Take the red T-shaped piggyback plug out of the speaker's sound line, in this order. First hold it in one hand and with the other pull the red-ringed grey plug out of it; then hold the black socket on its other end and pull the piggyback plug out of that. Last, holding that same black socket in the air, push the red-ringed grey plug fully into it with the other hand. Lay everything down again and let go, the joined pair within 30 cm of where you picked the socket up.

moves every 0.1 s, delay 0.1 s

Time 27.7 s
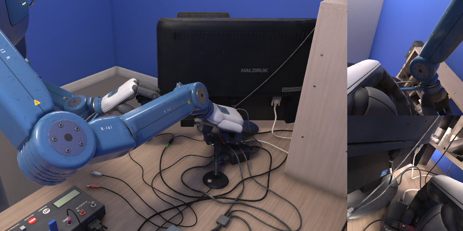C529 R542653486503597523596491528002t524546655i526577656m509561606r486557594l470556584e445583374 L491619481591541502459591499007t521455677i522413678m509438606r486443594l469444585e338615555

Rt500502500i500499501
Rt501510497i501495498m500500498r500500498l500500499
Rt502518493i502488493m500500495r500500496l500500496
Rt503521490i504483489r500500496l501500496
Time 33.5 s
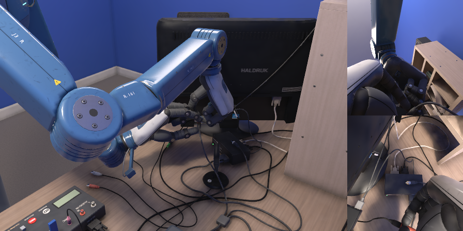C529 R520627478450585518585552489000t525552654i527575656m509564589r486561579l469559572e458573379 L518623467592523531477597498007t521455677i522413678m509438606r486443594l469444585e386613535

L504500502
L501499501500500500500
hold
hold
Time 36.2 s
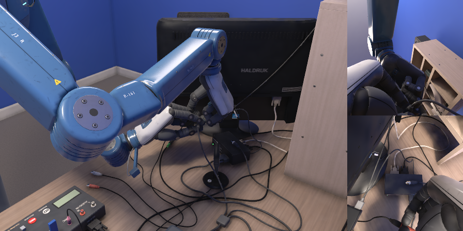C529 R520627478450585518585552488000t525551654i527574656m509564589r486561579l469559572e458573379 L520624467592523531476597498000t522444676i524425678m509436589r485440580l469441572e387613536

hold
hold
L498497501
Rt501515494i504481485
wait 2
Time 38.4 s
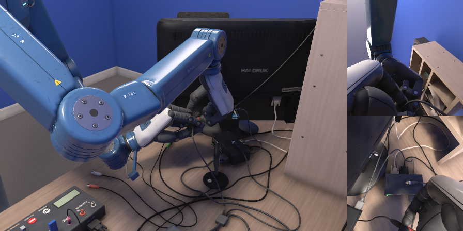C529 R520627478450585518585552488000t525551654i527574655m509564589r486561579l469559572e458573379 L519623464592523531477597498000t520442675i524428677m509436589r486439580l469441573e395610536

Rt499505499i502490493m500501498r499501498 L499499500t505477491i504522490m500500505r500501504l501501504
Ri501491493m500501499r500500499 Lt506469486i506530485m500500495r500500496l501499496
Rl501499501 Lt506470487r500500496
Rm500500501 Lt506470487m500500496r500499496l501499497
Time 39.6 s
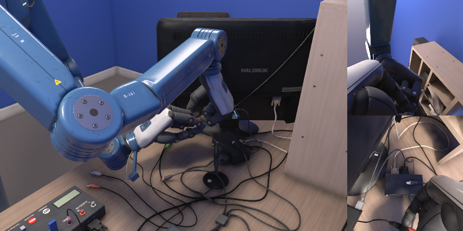C529 R520627478450585518585552489000t524550655i527573655m509565588r485561579l469559572e458573379 L519624463592523531477597498000t520444675i524425678m509437587r486440578l469441571e395610536

Rt502506498i502492495 L497498500t501501500i500497500m500501503r500500504l501501504
L495497500t501505501i499493501m500504505r500502505l501502505
L489495499t500509501i498487501m500501507r500502510l501504506
L484493497t500510501i498488501m499500513r500500507l500502507
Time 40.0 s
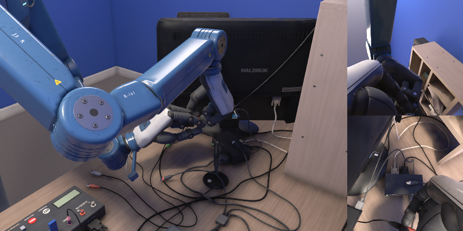C529 R520627478450585518585552489000t524550655i528573655m509565588r485561579l469559572e458573379 L518623463592523531476597498000t521448675i524419679m509439593r486441584l469443577e394611537

L478491498499501501500t500506501i498492500r500500505l500501505
R499499501500499499500 L474489503498502502500m500499506r500500503l500499504
R500499501500497498500 L472489510495503503500l501500503
R501500502501494497500 L474487517493504504500m500500501r500501502
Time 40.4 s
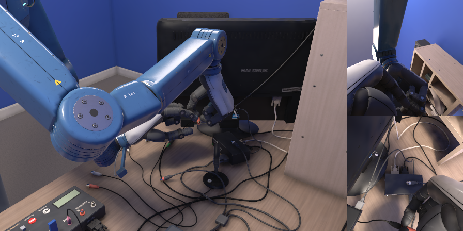C529 R520627478451585518585552490000t524550655i528573655m509565588r485561579l469559572e458573379 L509620463592527529473596496011t521456677i522409679m509438605r486442592l469445584e386613542

R502500502501492496500 L479489525492505506500t500499500
R502500502501492495500t502508497m500499501 L487491532490505507500
R502500501501491494500t502510496i501490493 L496494535489506507500
R502500501502491494500t502512495i502488492 L504497534490506506500e495495539
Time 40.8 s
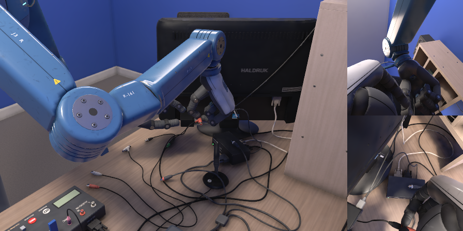C529 R522628478454588513589546500000t524550655i528573655m509564589r485561579l469559572e458572378 L502617473590539517463592485010t521455677i522409679m509438605r486443594l470445585e376614558

R502501501502490495500t503514494i503487491 L511502529492505506500e502494532
R502501501502490495500t503516492i504485489 L516505522493503505500
R502501501502491495500t503519491i504483488 L517507516495502503500
R502500501502491494500 L517507511497502502500
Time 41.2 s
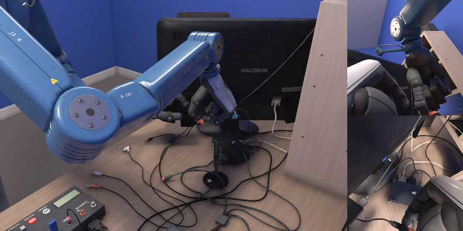C529 R523629478459591509591540515000t524550655i527573655m509564589r485561579l469559572e457572375 L507619483587548506454586478010t521455677i522409679m509438605r486443594l470445585e377612569

R501500501501491495500 L513507507498501501500
R501500501501492495500 L509504505498501501500
R501499501501494496500 L504502503
R500499500501497498500
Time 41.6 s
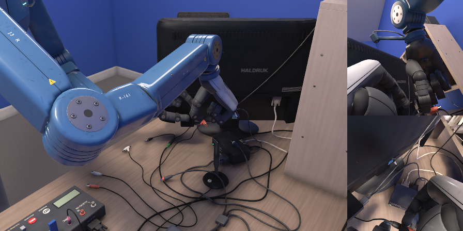C529 R525630478465593505591533527000t524550655i527574655m509564589r485561579l469559572e457571373 L512622486587550503452584476010t521455677i522409679m509438605r486443594l470445585e379611570

R499499501501498499500t503517492i503485490
Rt502512494i502489492m500501499r500501499l500500499
Rt502508496i502492495m500501498l500501499
Rt502507497i502493496m500501499
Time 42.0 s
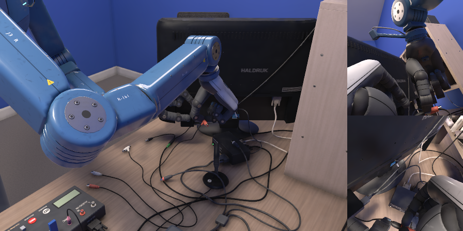C529 R525630479466594505590531529000t524550655i527574655m509564588r485562578l468560571e456571373 L512622486587550503452584476010t521455677i522409679m509438605r486443594l470445585e379611570

Rl501500501
Rm500500501r500500501
hold
hold
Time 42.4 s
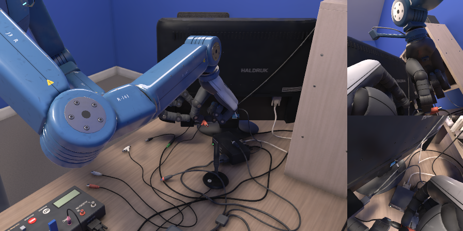C529 R525630478466594505590531529000t525550655i528574655m509565588r486562579l468560572e456571373 L512622486586550503452584476010t521455677i522409679m509438605r486443594l470445585e379611570

hold
hold
hold
hold
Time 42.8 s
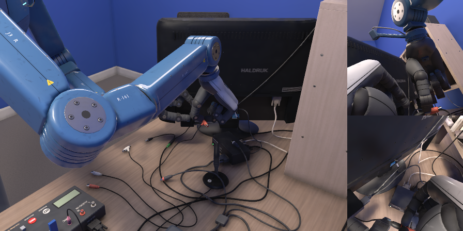C529 R525630478466594505590531529000t525550655i528574655m509565588r486562579l468560572e456571373 L512622486586550503452584476010t521455677i522409679m509438605r486443594l470445585e379611570

L501500499
L504501498501500500500
L507503496502500500500
L510504495502500501500
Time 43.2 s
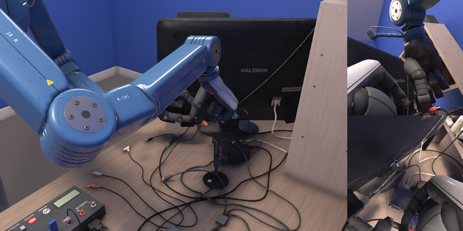C529 R525630478466594505590531529000t525550655i528574655m509565588r486562579l468560572e456571373 L514623485586550503452585477010t521455677i522409679m509438605r486443594l470445585e381611569

L511506495502500501500
L511505497
L510505499501501500500
L508503501
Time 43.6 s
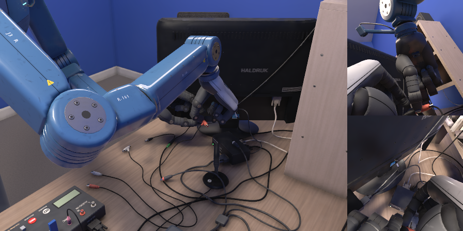C529 R525630478466594505590531529000t525550655i528574655m509565588r486562579l468560572e456571373 L520626483586551504451585480010t521455677i522409679m509438605r486443594l470445585e384611566

L505503501e509498500
L502501500
hold
Rt502508496i500494496 L500499501
